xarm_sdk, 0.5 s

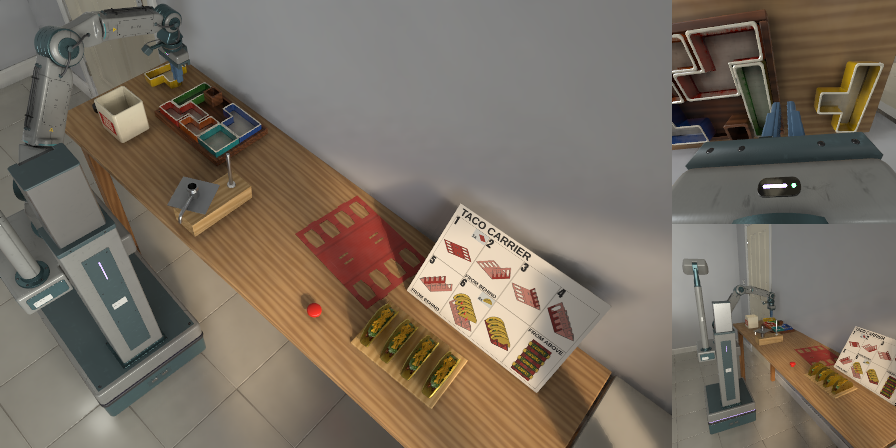R 232 -562 99, 1 0 -100, 100 4 1, 9. Base. Camera -1175 141 1300, 40 -46 -80, -68 -72 7
arm.set_servo_cartesian([232.2, -561.8, 98.7, 179.5, -0.1, 92.5])
arm.set_gripper_position(70)
base.move(0.0, 0.0, 0.0)

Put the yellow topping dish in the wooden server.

arm.set_servo_cartesian([340.2, -582.9, 82.2, 179.4, -0.6, 87.8])
arm.set_gripper_position(411)
